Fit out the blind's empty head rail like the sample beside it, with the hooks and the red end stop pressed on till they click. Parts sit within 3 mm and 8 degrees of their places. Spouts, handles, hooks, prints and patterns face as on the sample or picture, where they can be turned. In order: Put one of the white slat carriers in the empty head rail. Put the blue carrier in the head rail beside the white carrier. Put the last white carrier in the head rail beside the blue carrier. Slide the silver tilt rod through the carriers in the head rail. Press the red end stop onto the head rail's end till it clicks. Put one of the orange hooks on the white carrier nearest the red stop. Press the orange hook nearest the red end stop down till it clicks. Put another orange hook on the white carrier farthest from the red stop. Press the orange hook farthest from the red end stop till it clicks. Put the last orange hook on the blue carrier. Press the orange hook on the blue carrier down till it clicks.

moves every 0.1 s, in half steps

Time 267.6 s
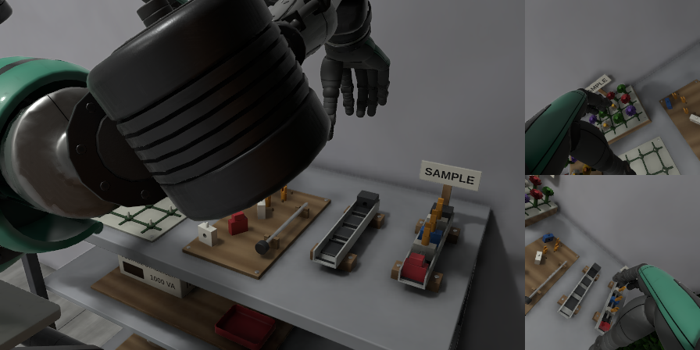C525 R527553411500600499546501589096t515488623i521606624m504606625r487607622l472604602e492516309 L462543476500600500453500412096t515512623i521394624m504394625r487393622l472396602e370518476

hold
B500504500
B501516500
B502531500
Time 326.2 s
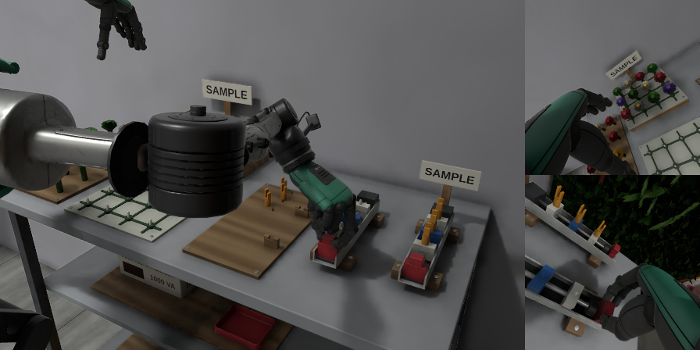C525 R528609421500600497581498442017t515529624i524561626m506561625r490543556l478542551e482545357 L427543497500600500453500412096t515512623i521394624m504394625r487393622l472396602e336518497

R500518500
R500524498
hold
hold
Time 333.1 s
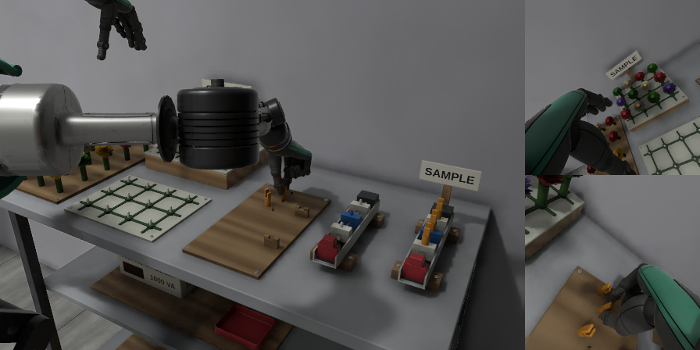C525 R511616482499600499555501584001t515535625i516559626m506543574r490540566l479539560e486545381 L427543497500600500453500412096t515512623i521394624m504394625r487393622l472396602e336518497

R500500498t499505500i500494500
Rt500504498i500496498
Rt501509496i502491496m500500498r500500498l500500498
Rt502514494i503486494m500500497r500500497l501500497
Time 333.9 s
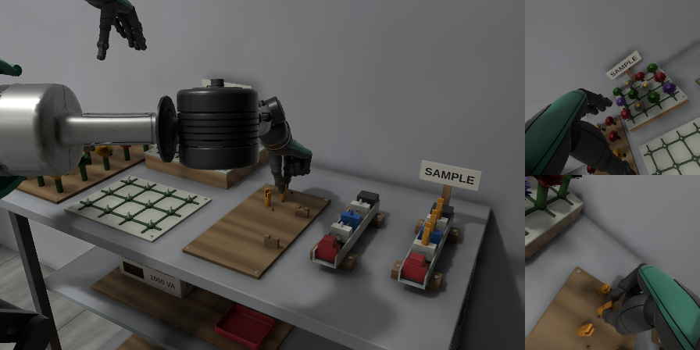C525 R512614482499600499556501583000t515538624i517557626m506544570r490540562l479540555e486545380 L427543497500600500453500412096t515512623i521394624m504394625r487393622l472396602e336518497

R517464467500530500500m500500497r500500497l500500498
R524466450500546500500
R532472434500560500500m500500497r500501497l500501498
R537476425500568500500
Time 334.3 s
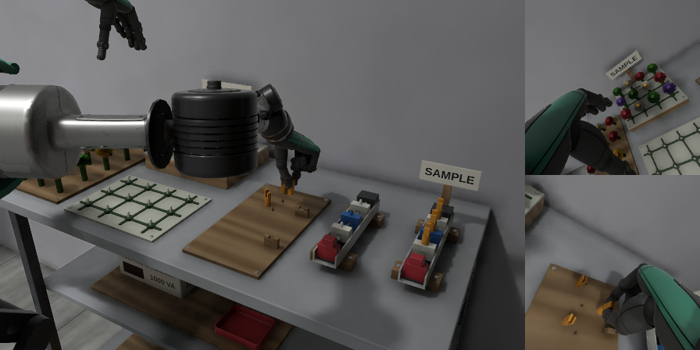C525 R516608472499600500578501563000t515537624i517557626m506544567r490540559l479540553e486544373 L427543497500600500453500412096t515512623i521394624m504394625r487393622l472396602e336518497

R538474423498570500500m500500497l500501498e498490472
R540474421498572500500r500501499
R538474421498572500500
R540474421498572500500t503513495m500501499r499501499l500501499
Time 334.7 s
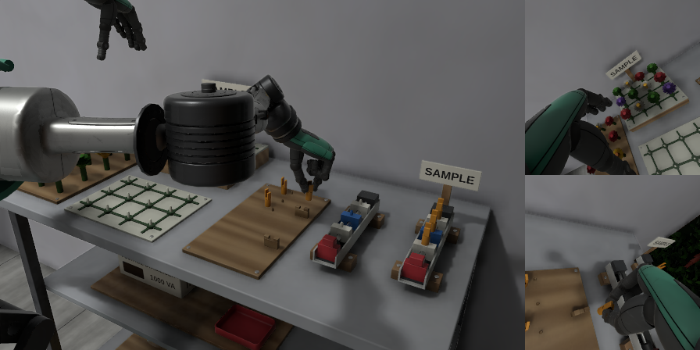C525 R524603457499600500598501518000t515537624i517557626m506544564r490541557l478541552e485543368 L427543497500600500453500412096t515512623i521394624m504394625r487393622l472396602e336519497

R538474421498572498500
R538476421498572498500
R537478425498568500500t502513496m500501499r500502499
R532484436498558500500
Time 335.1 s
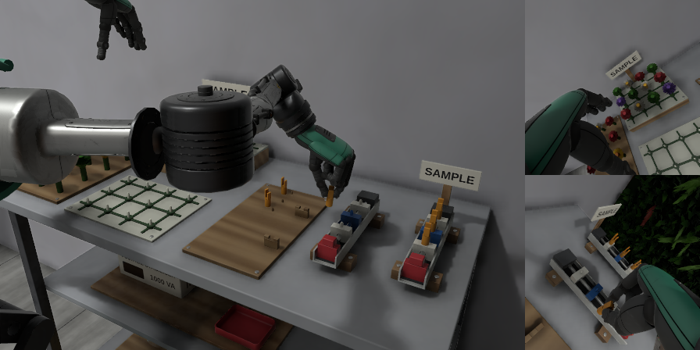C525 R531598441499600500595501470000t516537624i517557626m506545563r490542556l478542551e485543366 L427543497500600500453500412096t515512623i521394624m504394625r487393622l472396602e336519497

R524492450498546500500
R515506469498528500500
R506516485500514500500
R501514496
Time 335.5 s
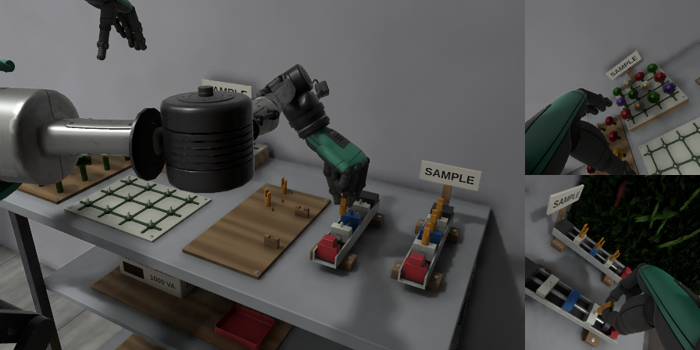C525 R535598434499600500586501449000t516537624i517557626m506546562r490543556l478542551e485543366 L427543497500600500453500412096t515512623i521394624m504394625r487393622l472396602e336519497

hold
hold
hold
R496508503493506495500
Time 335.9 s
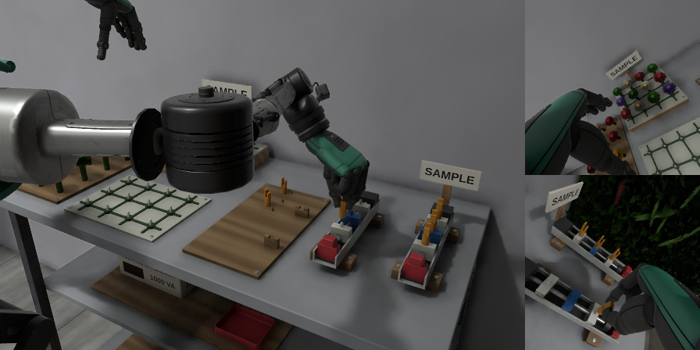C525 R535599434500600500586500448000t516537624i517557626m506546562r490543556l478542551e485543366 L427543497500600500453500412096t515512623i521394624m504394625r487393622l472396602e336519497

R494516503490512489500
R494520503491512491500e504494528
R498518502
R500514500
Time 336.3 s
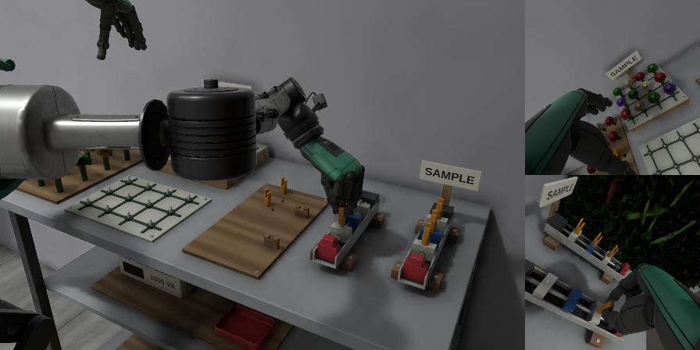C525 R534603434504600494582493443000t516537624i517557626m506546562r490543556l478542551e485542371 L427543497500600500453500412096t515512623i521394624m504394625r487393622l472396602e336519497

R500514498
R500508498
R500504500
hold
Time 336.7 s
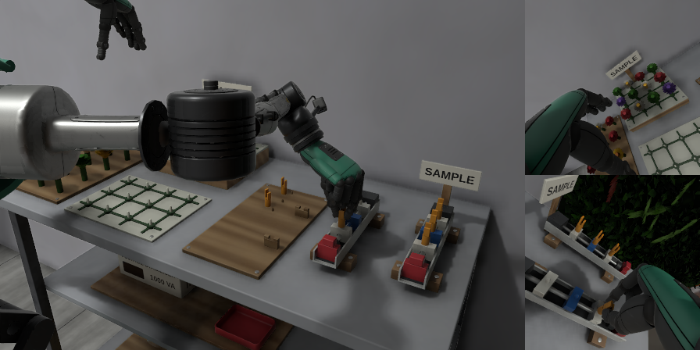C525 R534604434504600495582493443000t516538624i517557626m506546562r490543556l478542551e485543371 L427543497500600500453500412096t515512623i521394624m504394625r487393622l472396602e336519497

hold
Rt503513495
Rt502506498i501493497
R500500500t500500501i500499500
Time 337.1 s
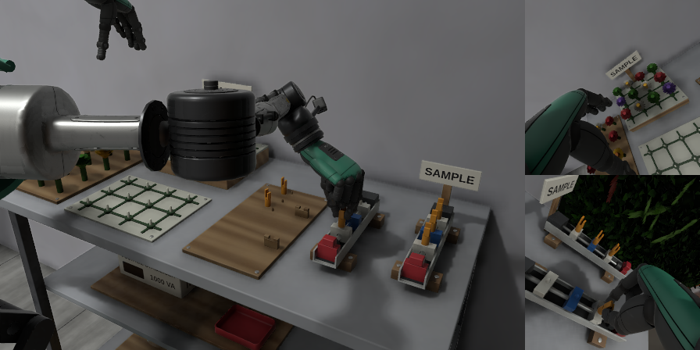C525 R534604434504600495582494443000t516537624i517557626m506546562r490543556l478542551e485543371 L427543497500600500453500412096t515512623i521394624m504394625r487393622l472396602e336519497

Rt500499500i500501500
R500498500t500499500i500502500
R500496500t500498499
R500488500t500497500i500502500
